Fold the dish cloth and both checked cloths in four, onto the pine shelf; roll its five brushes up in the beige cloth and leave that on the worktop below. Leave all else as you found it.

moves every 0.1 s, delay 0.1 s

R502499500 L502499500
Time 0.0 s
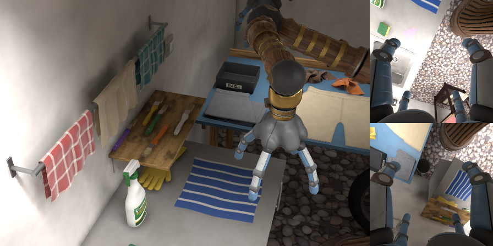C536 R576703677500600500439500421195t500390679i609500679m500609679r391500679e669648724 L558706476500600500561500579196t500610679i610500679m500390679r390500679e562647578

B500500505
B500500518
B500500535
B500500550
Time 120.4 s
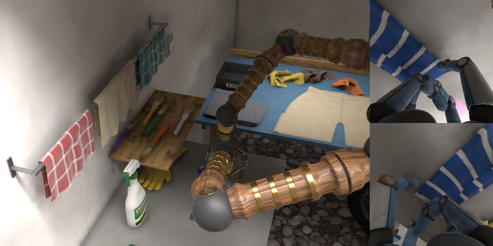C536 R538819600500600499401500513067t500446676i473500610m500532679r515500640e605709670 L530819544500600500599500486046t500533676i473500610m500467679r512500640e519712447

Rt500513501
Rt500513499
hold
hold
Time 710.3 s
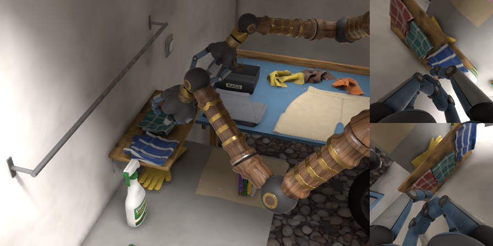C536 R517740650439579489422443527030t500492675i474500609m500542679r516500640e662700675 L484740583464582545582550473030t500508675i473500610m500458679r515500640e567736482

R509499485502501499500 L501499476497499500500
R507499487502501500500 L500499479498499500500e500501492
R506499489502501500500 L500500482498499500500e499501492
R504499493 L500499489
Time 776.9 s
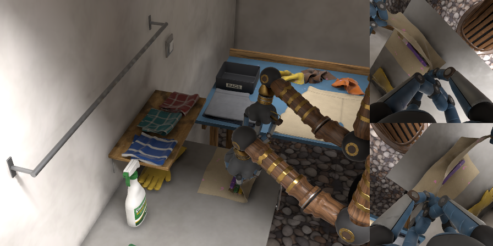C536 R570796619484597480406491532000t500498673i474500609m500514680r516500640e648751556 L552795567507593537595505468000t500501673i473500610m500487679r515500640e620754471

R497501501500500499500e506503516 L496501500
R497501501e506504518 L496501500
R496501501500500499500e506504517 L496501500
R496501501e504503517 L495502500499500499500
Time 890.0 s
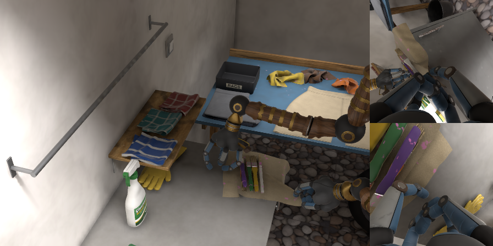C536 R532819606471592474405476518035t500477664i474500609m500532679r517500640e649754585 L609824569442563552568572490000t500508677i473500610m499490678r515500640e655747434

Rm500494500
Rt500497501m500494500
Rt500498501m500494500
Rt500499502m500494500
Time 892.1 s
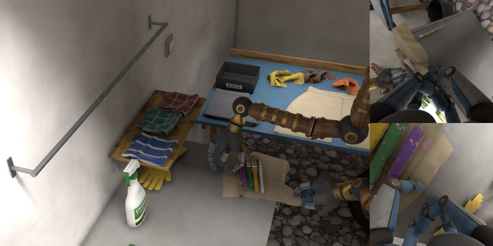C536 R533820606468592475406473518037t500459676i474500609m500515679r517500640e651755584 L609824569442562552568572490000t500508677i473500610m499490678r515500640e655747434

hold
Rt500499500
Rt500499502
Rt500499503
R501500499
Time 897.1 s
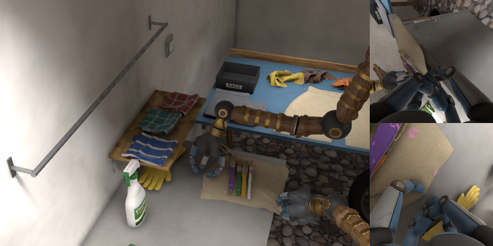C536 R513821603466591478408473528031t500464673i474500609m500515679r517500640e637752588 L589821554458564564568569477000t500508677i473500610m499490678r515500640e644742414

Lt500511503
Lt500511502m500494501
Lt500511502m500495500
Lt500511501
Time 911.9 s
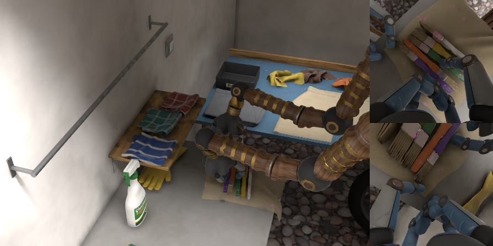C536 R535821635471591471407480531031t500465673i474500609m500515679r517500640e640752594 L541820594534590528592475469042t500542676i473500610m500480679r515500640e599742511

R492500502
R493501502
R493501501
R494501501
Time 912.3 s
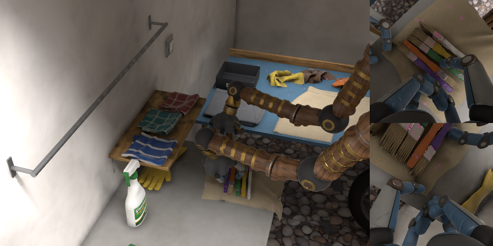C536 R532821637471591470407480531031t500465673i474500609m500515679r517500640e637751596 L541820594534590528592475469042t500542676i473500610m500480679r515500640e599742511

R495501501
R496501501
R497501500
hold
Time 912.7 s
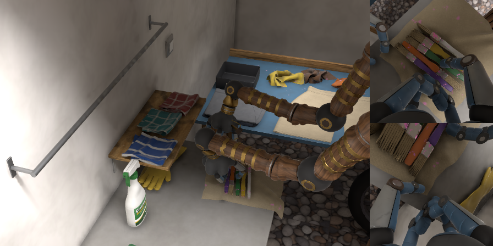C536 R529821638471591470407480531031t500465673i474500609m500515679r517500640e634750597 L541820594534590528592475469042t500542676i473500610m500480679r515500640e599742511

hold
hold
R500500499 L499497499
R500499499 L497494500
R500498499 L495492500
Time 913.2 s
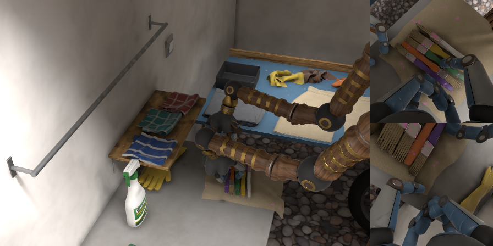C536 R529821638471591471407480531031t500464673i474500609m500515679r517500640e634750597 L541819594534590528592475469042t500542676i473500610m500480679r515500640e599742511

R501497498 L495491499
R501497498 L495492498500500501500
R501497498 L495495497500500502500
R501497499500499500500 L495497496501500503500
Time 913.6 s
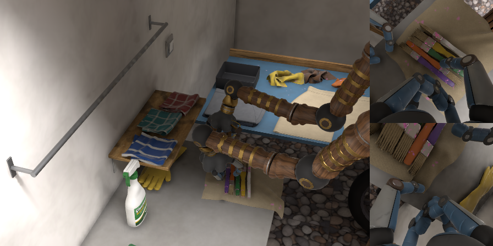C536 R529821638470591471407480531032t500464674i474500609m500515679r517500640e635750597 L538816595533590528592476469042t500542676i473500610m500480679r515500640e598741512

R501498499500498499500 L494497495501500504500
R502499498500498499500 L494497494501500504500
R502499498500498499500 L493498492501499505500
R503498498500498499500 L492498490501499505500
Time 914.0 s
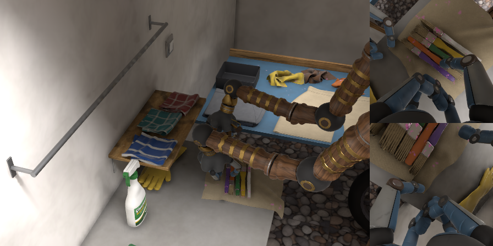C536 R529820638472591470406481529032t500464674i474500609m500515679r517500640e634750597 L535815593529591529593481469042t500542676i473500610m500480679r515500640e599742510

R504498497500498499500 L492498488501500505500
R504499497500498499500 L491498487502500505500
R504498497500498499500 L492499486502499505500
R504498497499498499500 L492499485501499506500
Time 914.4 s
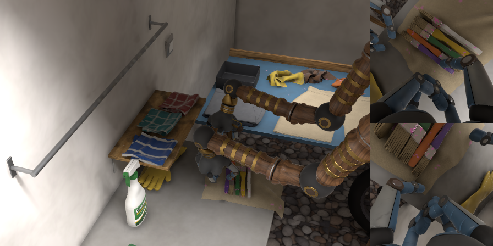C536 R531820637474592469405482526032t500464674i474500609m500515679r517500640e634750597 L531815589521593531595489469042t500542676i473500610m500480679r515500640e601745506

R504499496499498499500 L492499485501500506500
R504499497500498499500 L492499486501500505500
R505499497500498499500 L492499486501499505500
R504499497500497499500 L493500487501499505500
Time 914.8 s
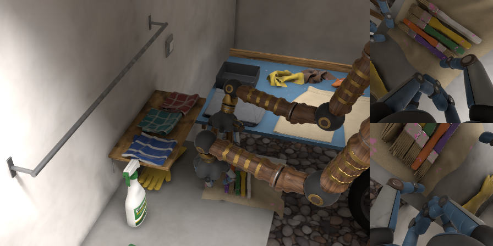C536 R532820636477592467404484524032t500464674i474500609m500515679r517500640e634750597 L526814583513594533595497470042t500542676i473500610m500480679r515500640e603747500

R504499497500497499500 L494500488501500505500
R504500497500498499500 L494503488501500505500
R504501497500498499500 L494506489501500504500
R503501497500497499500 L496508491501500504500
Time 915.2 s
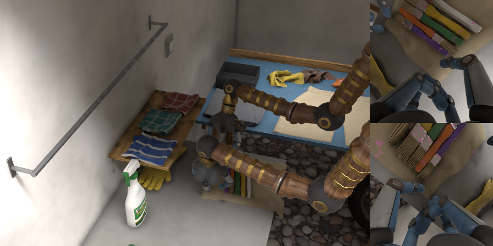C536 R534820635479592466403485520032t500464674i474500609m500515679r517500640e634750597 L523815578506594534595505470042t500542676i473500610m500480679r515500640e606749495

R502501498499498499500 L498508493501499503500
R502501498499499499500 L499507496501499502500
R501502499 L500508498
R501503499 L501508498
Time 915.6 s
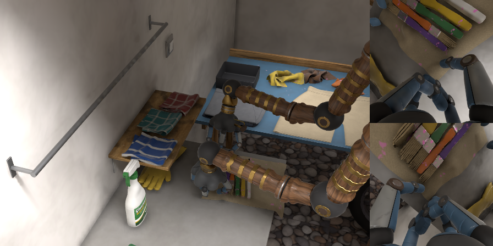C536 R535821634482592465402487517032t500464674i474500609m500515679r517500640e633749598 L521819575502594535595509471042t500542676i473500610m500480679r515500640e607750492

R501502499 L501506498e500498505
hold
hold
Lt500498498
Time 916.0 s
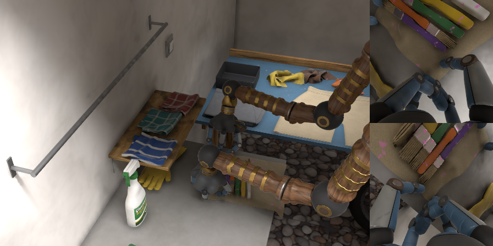C536 R535822634482592465402487517031t500464673i474500609m500515679r517500640e633749598 L521822575502593536595509471042t500542676i473500610m500480679r515500640e607750493

Lt500497497
L501500499
R501502498 L501501500t500501500
L501502500t500502502
L500502500t500503503
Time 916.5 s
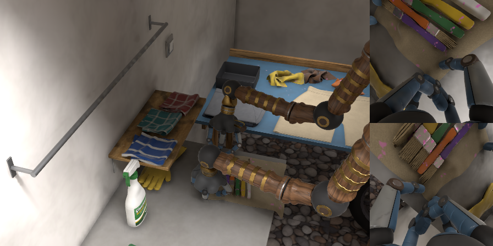C536 R535822634482592465402488517031t500465673i474500609m500515679r517500640e632749598 L521822575501594535595509471039t500539673i473500610m500480679r515500640e607750493

L500503500
hold
R500503498 Lt500502501
L500502500
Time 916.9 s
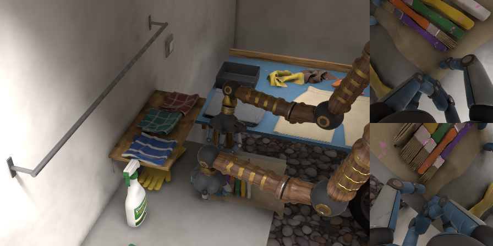C536 R535822634482592465402487517031t500465673i474500609m500515679r517500640e632749598 L521822575502594535595509471040t500539674i473500610m500480679r515500640e607750494

Rm500499500 L500502500500500501500t500501500
Lt500500499m499499500
R500502499 Lt500500498
L501502499t500499498m499498501
R501502498 L501502499t500499499m499497502
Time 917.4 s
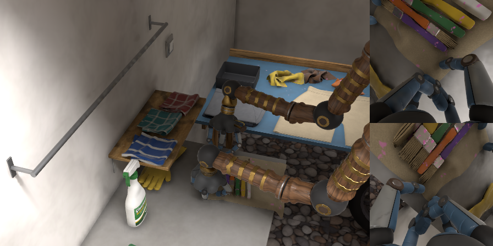C536 R535822634482592465402488517030t500465673i474500609m500514679r517500640e632749599 L521822575502594535595509471039t500540673i473500610m500481678r515500640e607750494

Rm499500501 Lt500501502m499496503
Lt500503504m499495503
Rm499501501
Rm499502501 Lt500504504m498493504
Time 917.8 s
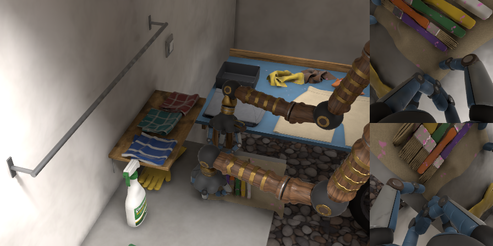C536 R535822634482592465402488517030t500465673i474500609m500514679r517500640e632749598 L521822575501594535595510471038t500539672i473500610m500482678r515500640e607750493

Rt500508503m499491496 Lt500505504m498493504
Rt500505505 Lm498493503
Rm499491496 Lt500506502
Rm500494497 Lt500506500m498495501
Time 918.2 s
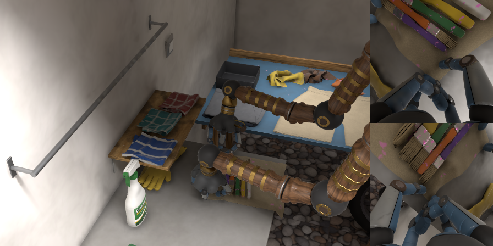C536 R535822634482592465402487517022t500469674i474500609m500511678r517500640e632749598 L521822575502594535595509471039t500539674i473500610m500480680r515500640e607750494

Rm501498499 Lt500506498m498496500
Rm501500500
Lt500499502m501502500
Lt500495502m501503500
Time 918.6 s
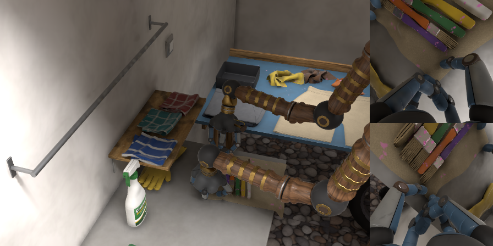C536 R535822634483592465402488517013t500472676i474500609m500504675r517500640e632749599 L521822576501594535595509471044t500543672i473500610m500479678r515500640e607750494

Lt500492503m501506500
Lt500493503
Lt500496502m500501500
Lt500502501m499498500
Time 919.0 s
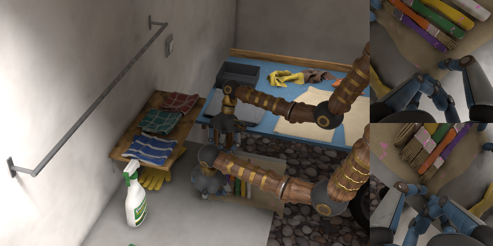C536 R535822634483592465402488517013t500472676i474500609m500505675r517500640e632749599 L521822575502594535595509471032t500535674i473500610m501483679r515500640e607750494

Lt500508499m499497500
Lt500498499m500506499
Lt500495505
R500504498501500501500
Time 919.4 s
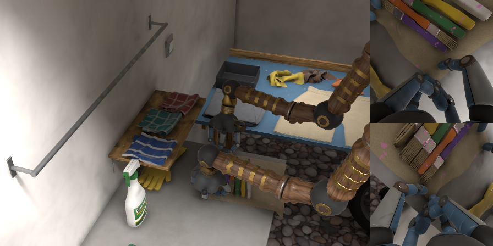C536 R535822634483592465402488517013t500472676i474500609m500505675r517500640e632749599 L521822576502594535595509471033t500536673i473500610m500483678r515500640e607750494

Lt500499505m499501500
Lt500501502m499501499
Lt500501502
hold
